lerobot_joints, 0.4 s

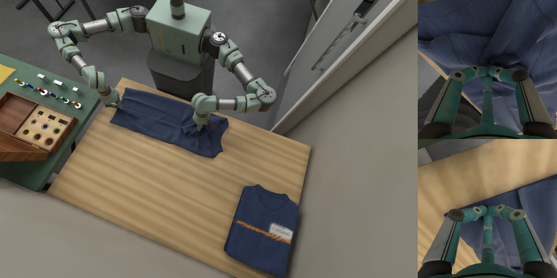R joints 99 47 -103 114 -117 98 81, 449 -227 835, 0 0 -100, -71 71 0, 1, tips 0 -9 145, 7 5 143, -6 5 143. L joints 92 59 -90 128 -124 109 39, 385 263 850, 0 -1 -100, 100 9 0, 3, tips 0 11 144, 8 -4 144, -8 -4 144. Torso joints 254. Base. Camera 777 414 1822, -32 -8 -94, -36 93 4
{"right_j1.pos": 98.7, "right_j2.pos": 47.5, "right_j3.pos": -103.0, "right_j4.pos": 114.3, "right_j5.pos": -117.3, "right_j6.pos": 98.0, "right_j7.pos": 81.1, "right_grip.pos": 1, "right_thumb_x.pos": 0.0, "right_thumb_y.pos": -9.0, "right_thumb_z.pos": 144.6, "right_index_x.pos": 7.2, "right_index_y.pos": 5.1, "right_index_z.pos": 143.3, "right_middle_x.pos": -5.9, "right_middle_y.pos": 5.0, "right_middle_z.pos": 143.5, "left_j1.pos": 91.9, "left_j2.pos": 58.9, "left_j3.pos": -90.4, "left_j4.pos": 128.1, "left_j5.pos": -123.8, "left_j6.pos": 109.5, "left_j7.pos": 39.0, "left_grip.pos": 2, "left_thumb_x.pos": 0.0, "left_thumb_y.pos": 10.8, "left_thumb_z.pos": 144.5, "left_index_x.pos": 7.8, "left_index_y.pos": -4.3, "left_index_z.pos": 143.9, "left_middle_x.pos": -8.3, "left_middle_y.pos": -4.2, "left_middle_z.pos": 143.6, "t1.pos": 253.7, "forward.pos": 0.0, "left.pos": 0.0, "turn_left.pos": 0.0}

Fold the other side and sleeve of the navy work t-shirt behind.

{"right_j1.pos": 97.6, "right_j2.pos": 47.5, "right_j3.pos": -103.2, "right_j4.pos": 115.1, "right_j5.pos": -118.2, "right_j6.pos": 97.2, "right_j7.pos": 82.4, "right_grip.pos": 0, "right_thumb_x.pos": 0.0, "right_thumb_y.pos": -3.0, "right_thumb_z.pos": 141.3, "right_index_x.pos": 0.8, "right_index_y.pos": 0.2, "right_index_z.pos": 139.0, "right_middle_x.pos": 1.1, "right_middle_y.pos": -0.4, "right_middle_z.pos": 138.8, "left_j1.pos": 90.3, "left_j2.pos": 59.0, "left_j3.pos": -90.7, "left_j4.pos": 129.3, "left_j5.pos": -124.9, "left_j6.pos": 108.4, "left_j7.pos": 40.6, "left_grip.pos": 0, "left_thumb_x.pos": 0.0, "left_thumb_y.pos": 4.8, "left_thumb_z.pos": 141.3, "left_index_x.pos": -1.1, "left_index_y.pos": 0.0, "left_index_z.pos": 138.8, "left_middle_x.pos": 0.6, "left_middle_y.pos": 0.0, "left_middle_z.pos": 138.6, "t1.pos": 253.7, "forward.pos": 0.0, "left.pos": 0.0, "turn_left.pos": 0.0}
